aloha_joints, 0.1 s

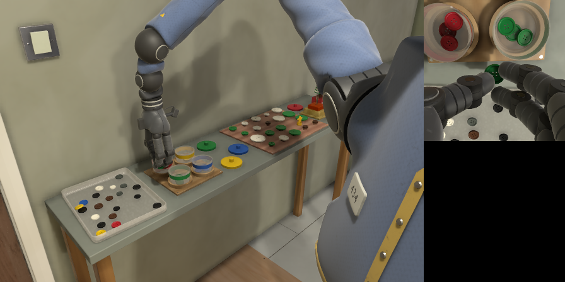R joints -15 129 -7 125 -49 17 10, 529 -561 94, 0 0 -100, -56 83 0, 0, tips 0 -11 176, 15 14 179, -15 7 176. Torso joints 553. Base. Camera 387 376 612, -3 -90 -44, -100 4 -3
[-0.255, 2.250, -0.116, 2.187, -0.857, 0.296, 0.181, 0.00, 0.000, -0.011, 0.176, 0.015, 0.014, 0.179, -0.015, 0.007, 0.176, 0.553, 0.000, 0.000, 0.000]

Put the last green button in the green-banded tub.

[-0.182, 2.247, -0.203, 2.240, -0.844, 0.272, -0.006, 0.00, 0.000, -0.006, 0.174, 0.015, 0.007, 0.176, -0.015, 0.007, 0.176, 0.552, 0.000, 0.000, 0.000]
